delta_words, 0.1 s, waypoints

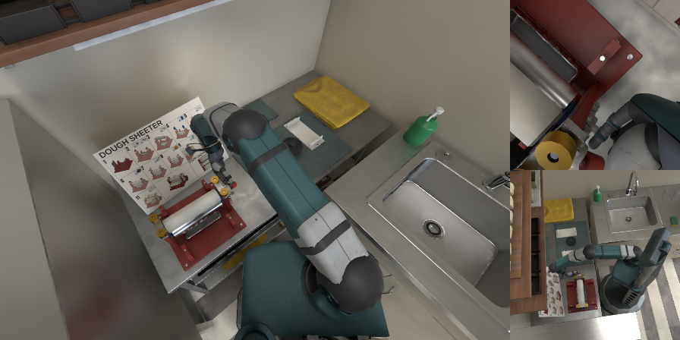R -94 727 390, 58 23 -78, -14 97 18, 21, tips 10 22 124, 16 71 126, 6 44 67. Base. Camera 856, 0 85 53, 100 0 0

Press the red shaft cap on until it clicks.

R right 1 away 1 tipaway 0 close 1t503501500i499499500m500500506 B500500500
